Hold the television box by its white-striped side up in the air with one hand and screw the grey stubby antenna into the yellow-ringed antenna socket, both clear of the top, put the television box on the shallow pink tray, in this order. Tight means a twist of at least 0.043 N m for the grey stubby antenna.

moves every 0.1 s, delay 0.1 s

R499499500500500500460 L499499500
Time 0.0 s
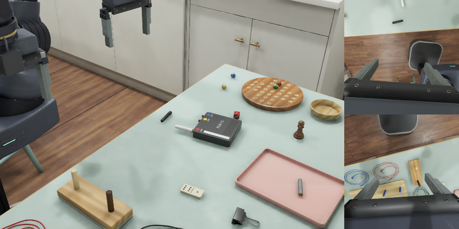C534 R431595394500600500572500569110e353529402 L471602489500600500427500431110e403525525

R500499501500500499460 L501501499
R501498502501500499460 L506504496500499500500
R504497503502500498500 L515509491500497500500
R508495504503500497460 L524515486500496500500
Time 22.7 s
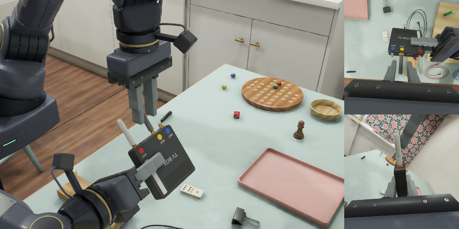C534 R491614383560503580564438454020e386598369 L486599394505599491441496420024e444541466

R485494489508500510500 L489488486491500487500
R486494490507501510500 L490488487490499487500
R487494492507501509500 L491489488491499489500
R489494493505500506500 L492490491493500491500
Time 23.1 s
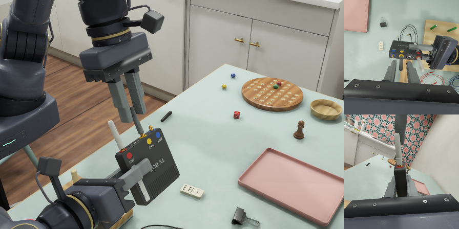C534 R485611377560503580572456447020e380593364 L482594387525594477441496420024e435533473

R493496496504500504500 L494494494496500494500
hold
hold
R499499501
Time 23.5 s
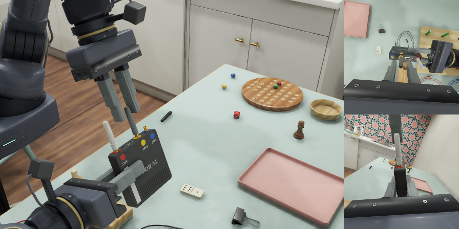C534 R484611376560502580574461445020e379593363 L481593386530592474441497420024e433532474

hold
L499499501
hold
L500499501
L500499502
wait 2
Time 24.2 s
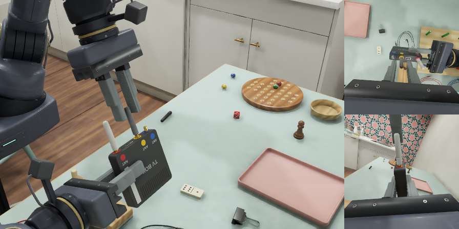C534 R484611376560502580574460445020e379593363 L481593386530592474441497420024e434532474

hold
L499500500500500500476
L500501499
hold
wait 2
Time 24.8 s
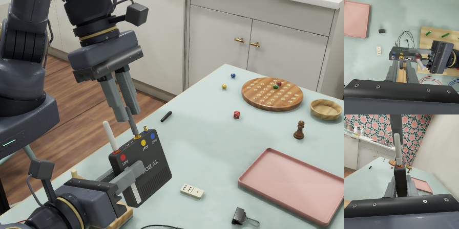C534 R484611376560502580574460445020e379593363 L481593386530592474441497420008e434532474

L498499501500501499500
L499499501503510497500
L499499500507520494500
L499499500511533491500
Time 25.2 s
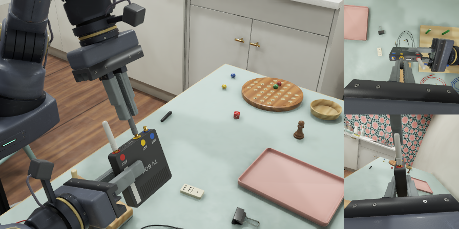C534 R484611376560502580574460445020e379593363 L481593386530592474430503429008e434532474

L498499500514543488500
L499499501515547487500
L499499501515548486500
L499499501515548486500
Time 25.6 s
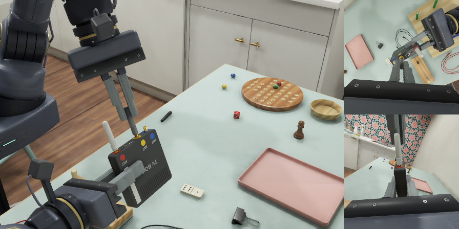C534 R483611376560502580574460445020e379593363 L481593386530592474405528489008e437533475

L499499501516547486500
L499499500516548486500
L499499500515547487500
L499499501515547487500
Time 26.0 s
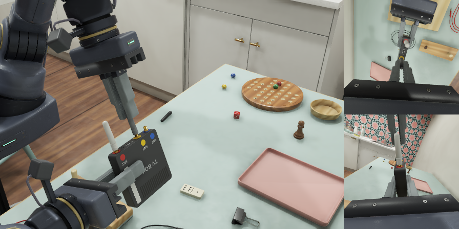C534 R483611376560502580574460445020e379593363 L481593386530592474423539551008e439534476

L499499501515548486500
L499499501516549486500
L499499500516548486500
L499499500516549486500
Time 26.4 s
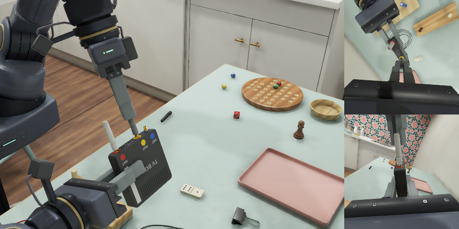C534 R483611376560502580574460445020e379593363 L481593386530592474483532593008e442535477

L499499501515548486500
L499499501515549486500
L499499501516549486500
L498499500516548486500
